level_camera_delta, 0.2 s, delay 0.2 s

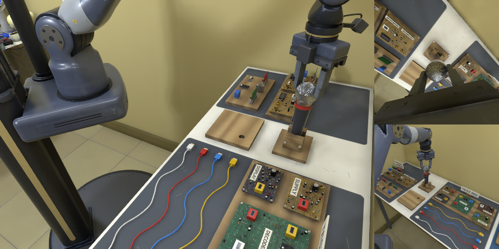R 275 320 538, 1 100 0, 46 -1 -89, 51. Base. Camera 515, -4 61 79, 100 6 0

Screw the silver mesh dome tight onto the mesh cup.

R500500500500502501534 B500500500
